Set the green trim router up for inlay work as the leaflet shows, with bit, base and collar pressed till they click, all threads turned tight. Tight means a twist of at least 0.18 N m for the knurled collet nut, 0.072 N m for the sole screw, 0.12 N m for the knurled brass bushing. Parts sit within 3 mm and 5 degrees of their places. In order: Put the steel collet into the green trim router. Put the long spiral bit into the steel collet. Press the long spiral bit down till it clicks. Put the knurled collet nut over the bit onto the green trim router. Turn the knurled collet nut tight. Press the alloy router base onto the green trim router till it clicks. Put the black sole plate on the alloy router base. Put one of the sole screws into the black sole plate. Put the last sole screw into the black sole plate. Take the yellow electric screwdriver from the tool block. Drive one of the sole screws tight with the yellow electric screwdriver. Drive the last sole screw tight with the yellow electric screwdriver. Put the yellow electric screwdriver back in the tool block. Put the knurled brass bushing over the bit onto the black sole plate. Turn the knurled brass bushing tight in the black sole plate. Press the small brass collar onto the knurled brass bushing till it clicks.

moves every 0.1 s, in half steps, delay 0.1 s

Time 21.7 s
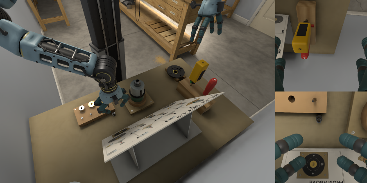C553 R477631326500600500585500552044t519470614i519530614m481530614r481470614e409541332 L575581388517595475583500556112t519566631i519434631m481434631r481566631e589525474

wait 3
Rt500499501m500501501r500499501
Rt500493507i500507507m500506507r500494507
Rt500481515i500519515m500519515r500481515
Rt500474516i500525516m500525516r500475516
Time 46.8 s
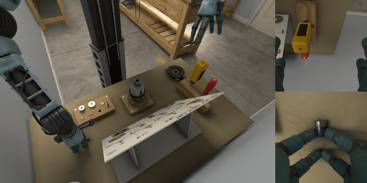C553 R442653294500600500552500415009t519486631i519512632m481507630r481493630e407544337 L575581388517595475583500556112t519566631i519434631m481434631r481566631e589525474

Rt500489500i500512499m500513500r500487500
Rt500494500i500509499m500512501r500488501
Rm500510501r500490501
hold
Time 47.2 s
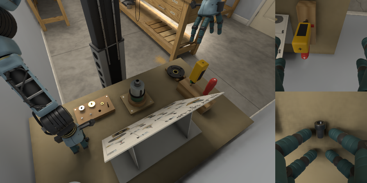C553 R442653294500600500552500415026t519478631i519520631m481517631r481483631e407544337 L575581388517595475583500556112t519566631i519434631m481434631r481566631e589525474

hold
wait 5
R499494503
R499490503
R499484503
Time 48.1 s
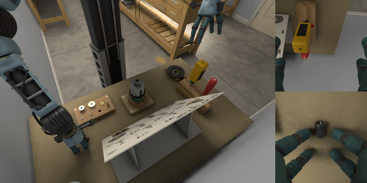C553 R442653294500600500552500415028t519478631i519522631m481521631r481479631e407544337 L575581388517595475583500556112t519566631i519434631m481434631r481566631e589525474

R499482503
R501480502
R501480502
R500484500
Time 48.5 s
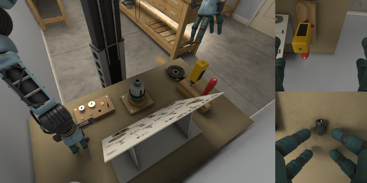C553 R442650294500600500552500415028t519478631i519522631m481521631r481479631e405542336 L575581388517595475583500556112t519566631i519434631m481434631r481566631e589525474

hold
hold
hold
R502496506494500508500
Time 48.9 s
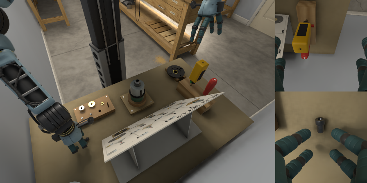C553 R442648294500600500552500415028t519478631i519522631m481521631r481479631e404541336 L575581388517595475583500556112t519566631i519434631m481434631r481566631e589525474

R505496507490500519500
R510494509483500529500
R512494509478500535500
R512494511475500538500
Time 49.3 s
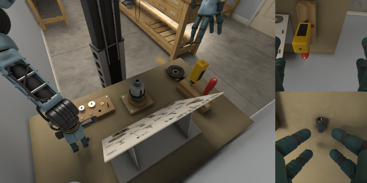C553 R443648295489599494552501415028t519478631i519522631m481521631r481479631e405542336 L575581388517595475583500556112t519566631i519434631m481434631r481566631e589525474

R513492508474500541500
R512494511474500541500
R514492510474500541500
R512494511474500541500
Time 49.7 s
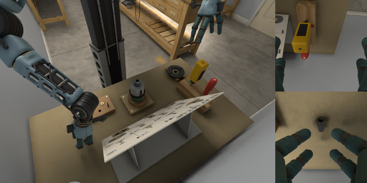C553 R444647296467592480552500415028t519478631i519522631m481521631r481479631e410546336 L575581388517595475583500556112t519566631i519434631m481434631r481566631e589525474

R512494511474500541500
R512494509476500540500
R512494509477498536500
R511494507481498530500
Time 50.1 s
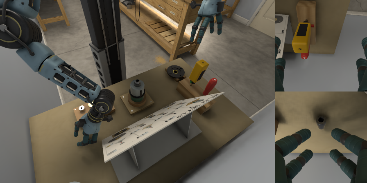C553 R446646297447578468552500415028t519478631i519522631m481521631r481479631e420553338 L575581388517595475583500556112t519566631i519434631m481434631r481566631e589525474

R507496508483498525500
R504498505489500517500
hold
hold
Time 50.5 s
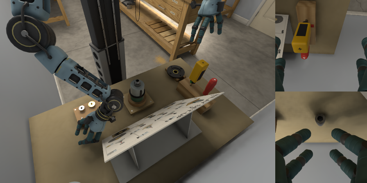C553 R447645297437567461553500415028t519478631i519522631m481521631r481479631e428557340 L575581388517595475583500556112t519566631i519434631m481434631r481566631e589525474

hold
hold
R498508501502500499500
R496516501
R496522501
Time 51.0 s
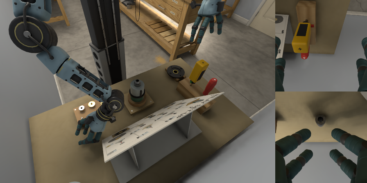C553 R447645297437567461552500415028t519478631i519522631m481521631r481479631e429557340 L575581388517595475583500556112t519566631i519434631m481434631r481566631e589525475

R499522503
R499518503
R499514503500500500500
hold
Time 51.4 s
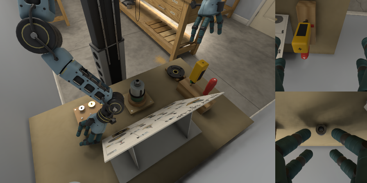C553 R447649298437567461552500415028t519478631i519522631m481521631r481479631e432558341 L575581388517595475583500556112t519566631i519434631m481434631r481566631e589525474

R498502501
hold
hold
hold
R500498500
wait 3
Rt500505500i500495500m500495500r500505500
hold
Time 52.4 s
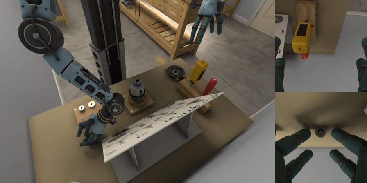C553 R447650297437567461552500415028t519478631i519522631m481521631r481479631e433559342 L575581388517595475583500556112t519566631i519434631m481434631r481566631e589525474

Rt500505500m500495500r500505500
Rt500505500i500495500m500495500r500505500
Rt500505500i500495500m500495500r500505500
Rt500505500m500495500r500505500
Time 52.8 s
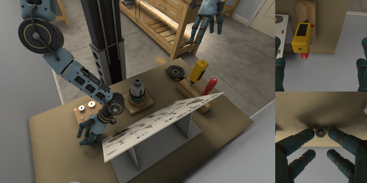C553 R447650297437567461552500415017t519484631i519517631m481516631r481484631e433559342 L575581388517595475583500556112t519566631i519434631m481434631r481566631e589525474

Rt500505500i500495500m500495500r500505500
Rt500499500i500501500m500495500r500505500
Rt500499500m500495500r500505500
Ri500500499m500495500r500505500
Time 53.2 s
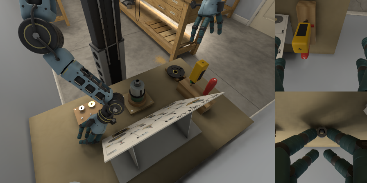C553 R447650297437567461552500415012t519487632i519516632m481511631r481489631e432559342 L575581388517595475583500556112t519566631i519434631m481434631r481566631e589525474

Rt500502499i500498499m500499499r500501499
Rt500506498i500492498m500495498r500505498
Rt500509497i500488496m500491495r500509495
Rt500510496i500485494m500488494r500512494
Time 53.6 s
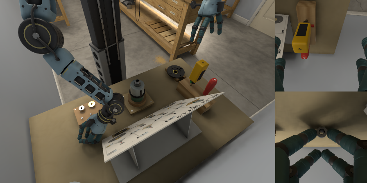C553 R447650297437567461552500415012t519487631i519515631m481507631r481493631e432559342 L575581388517595475583500556112t519566631i519434631m481434631r481566631e589525474

hold
Rt500508497
hold
hold
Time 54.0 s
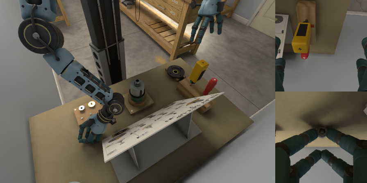C553 R447650297437567461552500415010t518489631i519515631m481506630r481494630e432559342 L575581388517595475583500556112t519566631i519434631m481434631r481566631e589525474

hold
R499496503
R499494503e502494493
R498490501
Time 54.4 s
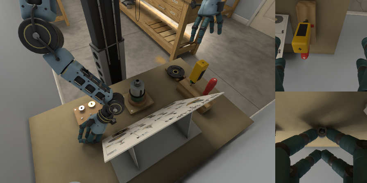C553 R447650297437567461552500415010t518489631i519514631m481506630r481494630e432559342 L575581388517595475583500556112t519566631i519434631m481434631r481566631e589525474

R500488500t500506498i500488496m500491496r500509496
R498488501t500504499i500492498m500495498r500505498
Rt500503499i500494498m500497499r500503499
hold
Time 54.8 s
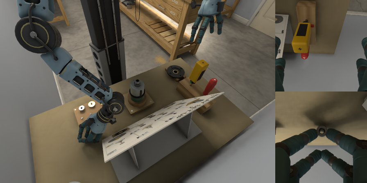C553 R447648297437567461552500415010t518488631i519514631m481506630r481494630e432557340 L575581388517595475583500556112t519566631i519434631m481434631r481566631e589525475

hold
hold
R496480501502502495500
R497462503507502489500
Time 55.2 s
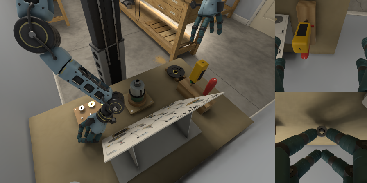C553 R447648297437567461552500415011t518488631i519515631m481506630r481494630e431557340 L575581388517595475583500556112t519566631i519434631m481434631r481566631e589525475

R498440505512502481500
R501432508516500473500t500505498i500492497m500495497r500505497
R504432511518500468500t500506498i500490497m500493497r500507497
R510440516520500467500i500489496m500492496r500508496
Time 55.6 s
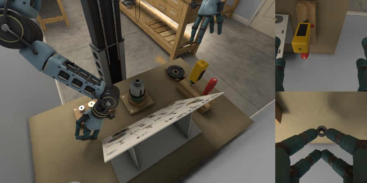C553 R447639298445576467552500415010t518488631i519514631m481506630r481494630e421552337 L575581388517595475583500556112t519566631i519434631m481434631r481566631e589525475

R514450516520502467500t500507497i500488495m500491496r500509496
R517458519520502467500t500508496i500487494m500490495r500510495
R519462519520500466500i500486494m500489495r500511495
R521462522522500465500t500506497i500490496
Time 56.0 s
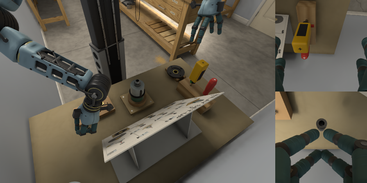C553 R450631301461589476552500414000t518493629i519507628m481506630r481494630e410544334 L575581388517595475583500556112t519566631i519434631m481434631r481566631e589525475

R523462524522500465500t500503499
R524462527520500467500t500499503i500503504m500498501r500502501
R518472521515500476500i500502503
R511484513t500501502i500501503
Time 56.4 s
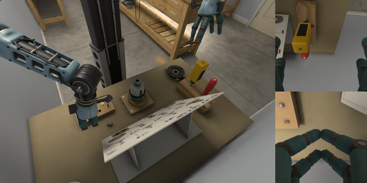C553 R454625305479597487552500415000t518492630i519507629m481506631r481494631e402536333 L575581388517595475583500556112t519566631i519434631m481434631r481566631e589525474

Rt500504501i500497501
Rt500501500i500499500
Rt500505498i500493497m500491496r500509496
Rt500508496i500489495m500487494r500513494
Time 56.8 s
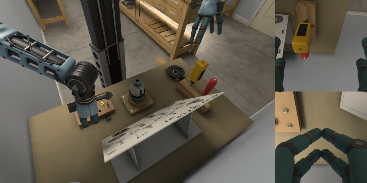C553 R455624306482598489552500414000t518494632i519508632m481507632r481493632e401534333 L575581388517595475583500556112t519566631i519434631m481434631r481566631e589525474

Ri500489495
Rt500503499i500495498m500493497r500507497
Rm500494497r500506497
Ri500496498
R505510515502500495500t500498499i500500499m500499498r500501498
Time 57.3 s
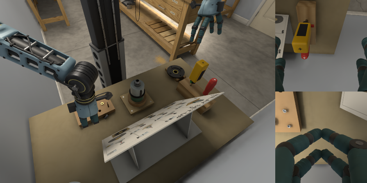C553 R455624306482598489552500414000t518494631i519507631m481506632r481494632e401534333 L575581388517595475583500556112t519566631i519434631m481434631r481566631e589525474

R512524530506500487500t500488500i500510500m500510500r500490500
R520538546512500481500t500481500i500518500m500519500r500481500
R526546555515500476500t500482500i500518500m500519500r500481500
R523544553514500478500
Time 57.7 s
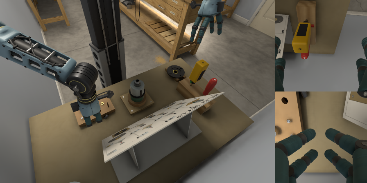C553 R458628311489599494552500414020t518481631i519517631m481517632r481483632e400535334 L575581388517595475583500556112t519566631i519434631m481434631r481566631e589525474

R520536544510500481500i500506500
R512522528506500487500
hold
hold
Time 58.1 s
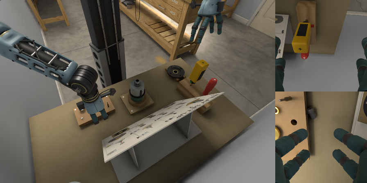C553 R461634318499600499552500414036t518474631i519526631m481526631r481474631e400537336 L575581388517595475583500556112t519566631i519434631m481434631r481566631e589525474

hold
R503498503500476500500t500502500i500499500m500498500r500502500
R506500506500452500500t500503500i500495499m500495499r500505499
R511500507498426501500t500500501i500499500m500499500r500501500
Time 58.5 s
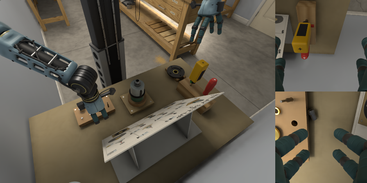C553 R462634318500600500557500418035t518474631i519526631m481526631r481474631e400537336 L575581388517595475583500556112t519566631i519434631m481434631r481566631e589525474

R512502509498414501500t500503500i500494499m500494499r500506499
R513500508498408501500t501500500i500501500m500501500r500499500
R512500509498406501500t500500499
R513500508497406499500t500499500
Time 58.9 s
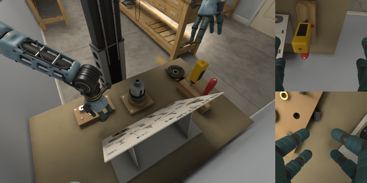C553 R464634319500600499589500454030t519476631i519522630m481523631r481477631e401537335 L575581388517595475583500556112t519566631i519434631m481434631r481566631e589525474

R512502509497406499500
R512502509498406501500
R512500509498406501500
R513500508498406501500
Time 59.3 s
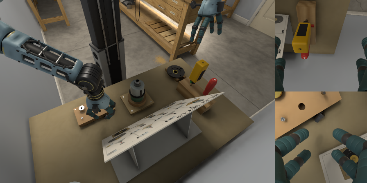C553 R466635320501600498600499507033t519475631i519524631m481524631r481475631e403537334 L575581388517595475583500556112t519566631i519434631m481434631r481566631e589525474

R512504509498408501500
R511524507498422501500
R506546506498442501500
R506562504500466500500
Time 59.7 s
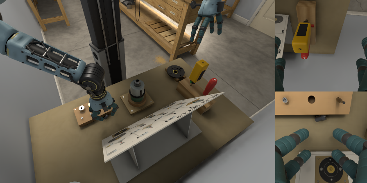C553 R468637321502600498584500554033t519475631i519524631m481525631r481475631e404538333 L575581388517595475583500556112t519566631i519434631m481434631r481566631e589525474

R501560504
R499542503
hold
R499506503
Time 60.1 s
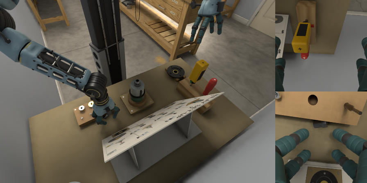C553 R469646321502600498578500563033t519475631i519524631m481525631r481475631e409543334 L575581388517595475583500556112t519566631i519434631m481434631r481566631e589525474

hold
hold
hold
R497506499
R497512499
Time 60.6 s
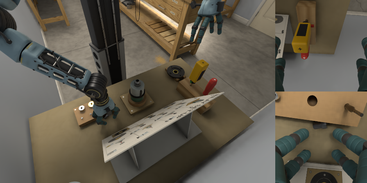C553 R468647321502600498578500563033t519475631i519524631m481525631r481475631e409544335 L575581388517595475583500556112t519566631i519434631m481434631r481566631e589525474

R497518499
R498518501
R499518503
R499518503
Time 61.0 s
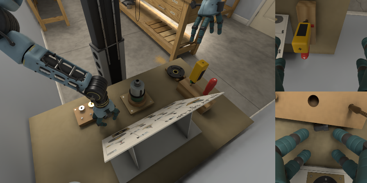C553 R468650321502600498578500563033t519475631i519524631m481525631r481475631e410545335 L575581388517595475583500556112t519566631i519434631m481434631r481566631e589525474

R498516501
R500514500
R501508502
hold
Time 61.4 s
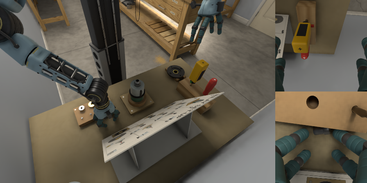C553 R468652321502600498578500563033t519475631i519524631m481525631r481475631e411546336 L575581388517595475583500556112t519566631i519434631m481434631r481566631e589525474

hold
hold
R499500503
hold
R497502503
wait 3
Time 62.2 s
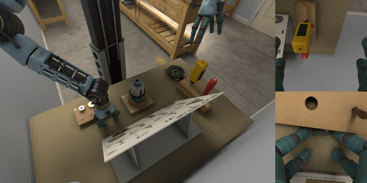C553 R468653321502600498578500563033t519475631i519524631m481525631r481475631e411547336 L575581388517595475583500556112t519566631i519434631m481434631r481566631e589525474

Rt500505500i500496500m500496500r500504500
hold
Rt500505500
Rt500505500i500496500m500496500r500504500
Rt500505500i500496500m500496500r500504500
Rt500505500
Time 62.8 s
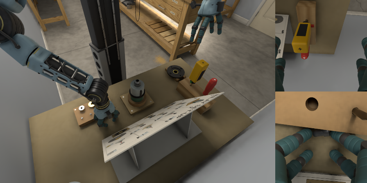C553 R468653321502600498578500563024t519480631i519521631m481521631r481479631e411547336 L575581388517595475583500556112t519566631i519434631m481434631r481566631e589525474

Rt500500499i500501501m500496501r500504501
Ri500501500m500496500r500504500
R500500500t500499500m500496500r500504500
Rm500495500r500505500
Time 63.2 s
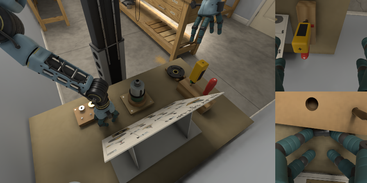C553 R468653321502600498578500563022t519482631i519520631m481516631r481484631e411547336 L575581388517595475583500556112t519566631i519434631m481434631r481566631e589525474

Rt500499500m500495500r500505500
Rt500499500
Rm500495500r500505500
Rm500495500r500505500
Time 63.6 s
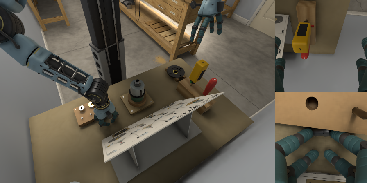C553 R468653321502600498578500563024t519481631i519521631m481511631r481489631e412547336 L575581388517595475583500556112t519566631i519434631m481434631r481566631e589525474

Rm500495500r500505500
Rm500495500r500505500
Rt500503499i500495499m500496498r500504498
Rt500507498i500489497m500491495r500509495
